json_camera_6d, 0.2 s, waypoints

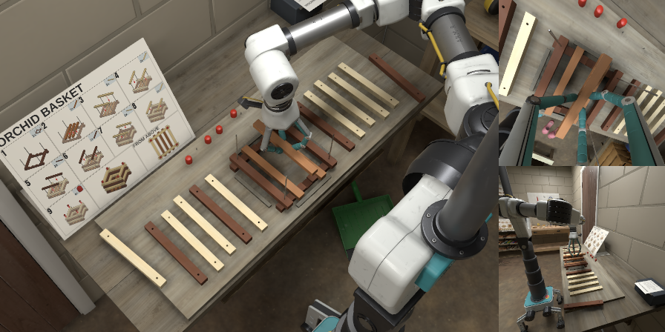R 86 -50 1393, 13 43 90, 72 -66 21, 26, tips 0 -16 198, 18 11 200, -18 11 200. Base. Camera 1264, -1 -52 -85
{"arm": {"position": [0.086, -0.050, 1.393], "rotation": [-0.685, -0.616, 0.389, 0.717, -0.663, 0.213], "gripper": 0.026, "thumb": [0.000, -0.016, 0.198], "index": [0.018, 0.011, 0.200], "middle": [-0.018, 0.011, 0.200]}, "base": [0.000, 0.000, 0.000]}

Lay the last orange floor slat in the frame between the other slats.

{"arm": {"position": [0.087, -0.025, 1.428], "rotation": [-0.695, -0.608, 0.384, 0.709, -0.669, 0.222], "gripper": 0.011, "thumb": [0.000, -0.001, 0.193], "index": [0.013, -0.001, 0.196], "middle": [-0.013, -0.001, 0.197]}, "base": [0.000, 0.001, 0.000]}
